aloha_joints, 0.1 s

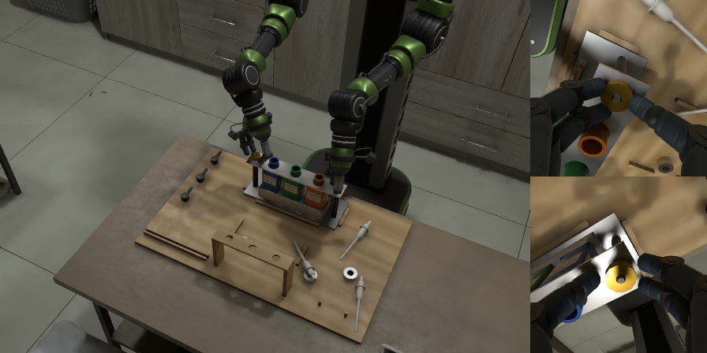R joints -4 19 69 34 -71 113, 605 -130 157, -2 -4 -100, -42 -91 5, 32, tips 0 -25 146, 12 25 147, -12 24 147. L joints -15 17 72 -23 -59 -139, 608 115 156, -5 -2 -100, 94 33 -5, 15, tips 0 16 143, 12 -19 146, -12 -13 145. Torso joints 835. Base. Camera 1626 398 1298, -61 -30 -73, -45 89 1
[-0.258, 0.291, 1.260, -0.403, -1.027, -2.434, 0.12, 0.000, 0.016, 0.143, 0.012, -0.019, 0.146, -0.012, -0.013, 0.145, -0.076, 0.330, 1.208, 0.592, -1.244, 1.965, 0.26, 0.000, -0.025, 0.146, 0.012, 0.025, 0.147, -0.012, 0.024, 0.147, 0.835, 0.000, 0.000, 0.000]

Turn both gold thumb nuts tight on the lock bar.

[-0.233, 0.274, 1.287, -0.272, -0.966, -2.682, 0.00, 0.000, -0.008, 0.131, 0.012, 0.007, 0.134, -0.012, 0.004, 0.136, -0.081, 0.331, 1.210, 0.580, -1.241, 1.992, 0.18, 0.000, -0.021, 0.146, 0.012, 0.020, 0.147, -0.012, 0.020, 0.147, 0.835, 0.000, 0.000, 0.000]
